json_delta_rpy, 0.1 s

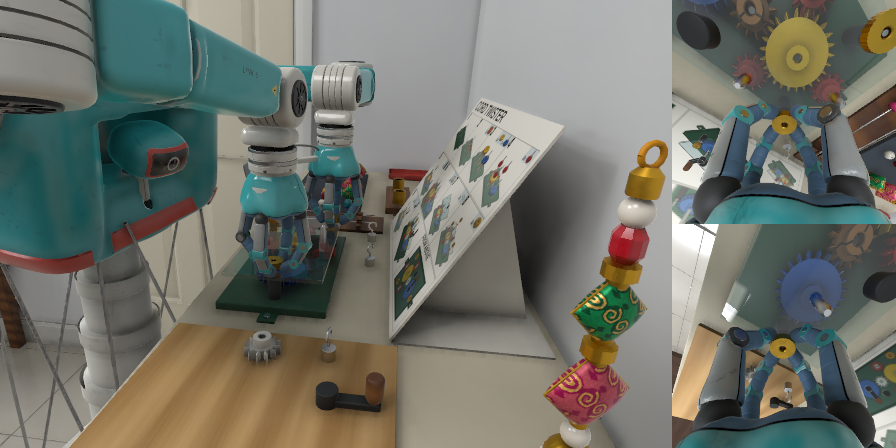R 383 -117 63, 0 0 -100, 100 -3 0, 20, tips 0 -20 123, 18 0 122, 0 13 121, -15 0 121. L 404 84 67, 0 0 -100, -99 -10 0, 21, tips 0 18 123, 17 0 123, 0 -16 122, -17 0 123. Base. Camera 595 -604 314, -24 91 -34, 96 27 3

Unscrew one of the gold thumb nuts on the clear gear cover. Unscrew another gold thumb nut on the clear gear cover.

{"right": {"position": {"x": -0.1, "y": -0.1, "z": 0.5}, "rotation": {"roll": 0.0, "pitch": -0.1, "yaw": 12.8}, "grip": 0.04}, "left": {"position": {"x": -0.4, "y": -0.5, "z": 0.7}, "rotation": {"roll": 0.1, "pitch": 0.2, "yaw": 12.8}, "grip": 0.05}}
